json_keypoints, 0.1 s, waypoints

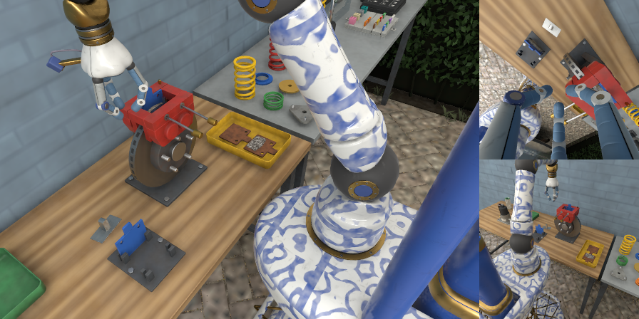R 530 114 345, -5 -4 -100, 26 -97 2, 26, tips 0 -21 147, 18 11 147, -18 10 146. Base. Camera -11 470 780, 41 -58 -70, -83 -56 -2
{"arm": {"points": [536.0, 118.2, 464.7, 523.7, 136.0, 344.4, 535.6, 91.7, 345.4], "thumb": [0.0, -20.9, 146.8], "index": [18.0, 10.6, 147.0], "middle": [-18.3, 10.2, 146.1]}, "base": [0.0, 0.0, 0.000]}

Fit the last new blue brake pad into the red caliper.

{"arm": {"points": [504.7, 176.4, 451.8, 483.2, 185.4, 331.9, 517.1, 154.5, 332.2], "thumb": [0.0, -20.3, 146.7], "index": [18.1, 9.9, 146.1], "middle": [-18.3, 10.1, 146.1]}, "base": [0.8, -0.1, 0.000]}
